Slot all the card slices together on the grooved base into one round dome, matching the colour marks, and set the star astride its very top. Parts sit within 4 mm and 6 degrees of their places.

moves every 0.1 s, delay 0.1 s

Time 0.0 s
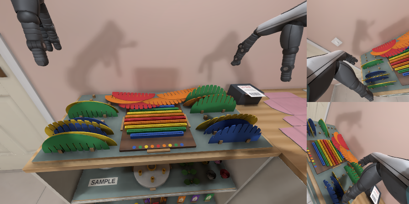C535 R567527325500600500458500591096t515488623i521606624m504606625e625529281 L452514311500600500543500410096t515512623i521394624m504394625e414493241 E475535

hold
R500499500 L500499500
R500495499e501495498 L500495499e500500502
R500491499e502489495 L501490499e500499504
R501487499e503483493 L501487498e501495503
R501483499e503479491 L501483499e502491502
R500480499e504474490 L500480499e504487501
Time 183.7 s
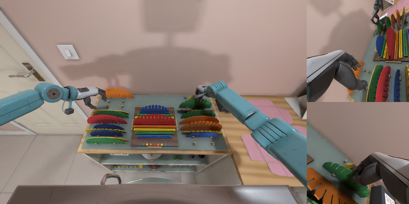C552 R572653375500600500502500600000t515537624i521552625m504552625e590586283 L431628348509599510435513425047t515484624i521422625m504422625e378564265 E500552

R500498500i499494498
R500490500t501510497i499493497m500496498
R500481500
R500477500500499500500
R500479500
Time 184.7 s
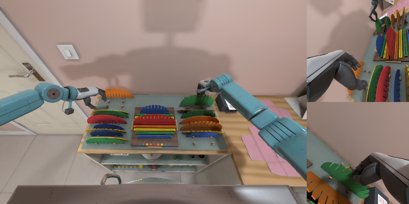C552 R572643375501600500501500600000t515539624i521551625m504552625e594584282 L431628348509599510435513425047t515484624i521422625m504422625e378564265 E500552

R496487499
R490474497e509493500
R479468494
R467469491
R460469490501500499500
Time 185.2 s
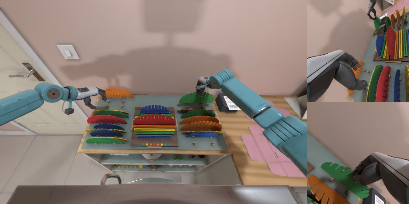C552 R568635374500600500501500600000t515539624i521551625m504552625e596582282 L431628348509599510435513425047t515484624i521422625m504422625e378564265 E500552

R457471490
R456474489500501499500
R455478488500501499500
R452484488501500499500
R450491488501500499500e474502510
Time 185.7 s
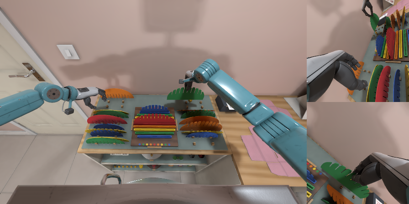C552 R545620368502600501502499600000t515539624i521551625m504552625e590583286 L431628348509599510435513425047t515484624i521422625m504422625e378564265 E500552

R450501487
R451509488500500499500
R452517488501500499500
R454521488
R459525489501501499500
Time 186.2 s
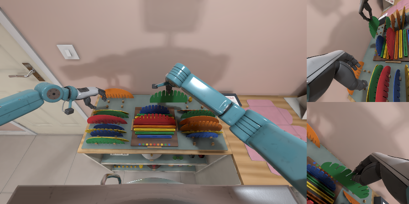C552 R519622362504600503502497600000t515539624i521551625m504552625e573586290 L431628348509599510435513425047t515484624i521422625m504422625e378564265 E500552

R465528491
R474532493
R484533495e485506495
R492530498e491504496
R497525499t502510496i499494498
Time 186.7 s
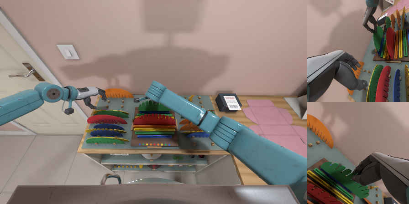C552 R503637357505600504503496600000t515539624i521551625m504552625e559590287 L431628348509599510435513425047t515484624i521422625m504422625e378564265 E500552

R499515499
hold
hold
hold
R500500500502498500500
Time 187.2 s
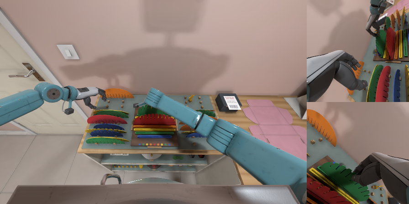C552 R502644357505600504503496600000t515539624i521551626m504552625e557591286 L431628348509599510435513425047t515484624i521422625m504422625e378564265 E500552

R500500499504497500500
R501500499504497501500
R501500499504497501500
hold
hold
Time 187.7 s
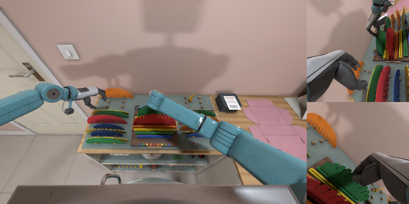C552 R502644357504599510499490600000t515539624i521551626m504552625e560592284 L431628348509599510435513425047t515484624i521422625m504422625e378564265 E500552

hold
R501502501501500501500
R501504501
R501505500
R499505500
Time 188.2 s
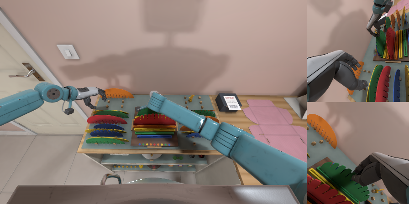C552 R502645357503599511498489599000t515539624i521551626m504552625e561593284 L431628348509599510435513425047t515484624i521422625m504422625e378564265 E500552

R498504500500500499500
R497503500
R497502500
R497501500
R500502500500500502500
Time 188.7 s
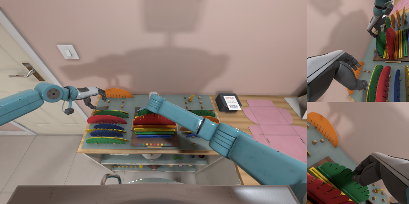C552 R501647357504599511498489599000t515539624i521551626m504552625e559593284 L431628348509599510435513425047t515484624i521422625m504422625e378564265 E500552

R503504500500500503500
R504506500500500503500
R503506500500500503500
R502505500
R501504500
